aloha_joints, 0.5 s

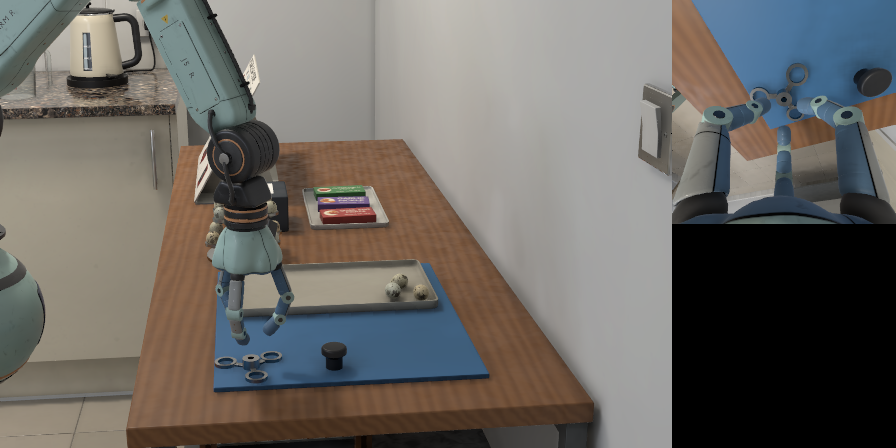R joints 52 34 114 12 29 19, 263 -359 69, 0 0 -100, 17 -99 0, 36, tips 0 -26 147, 22 13 146, -22 13 147. Torso joints 290. Base. Camera -391 -1524 637, 54 79 -30, 82 -57 -1
[0.903, 0.595, 1.984, 0.203, 0.499, 0.325, 0.25, 0.000, -0.026, 0.147, 0.022, 0.013, 0.146, -0.022, 0.013, 0.147, 0.290, 0.000, 0.000, 0.000]

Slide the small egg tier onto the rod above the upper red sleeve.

[0.901, 0.610, 1.988, 0.213, 0.474, 0.319, 0.25, 0.000, -0.026, 0.147, 0.022, 0.013, 0.147, -0.022, 0.013, 0.147, 0.290, 0.000, 0.000, 0.000]
